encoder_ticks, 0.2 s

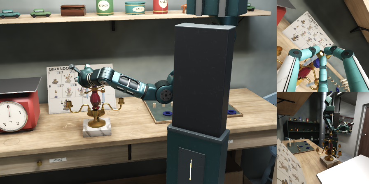R joints -129 38 78 -48 -58 123, -125 598 342, 66 75 -9, 73 -60 33, 15, tips 0 -17 153, 10 6 151, -17 10 153. Torso joints 775. Base. Camera -1200 -399 761, 79 51 -34, 53 -85 -1
585,2484,2931,1506,1388,3442,15,0,-17,153,10,6,151,-17,10,153,775,0,0,2048

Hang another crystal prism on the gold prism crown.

585,2478,2922,1499,1398,3456,0,0,-14,151,10,6,151,-10,7,150,775,0,0,2048
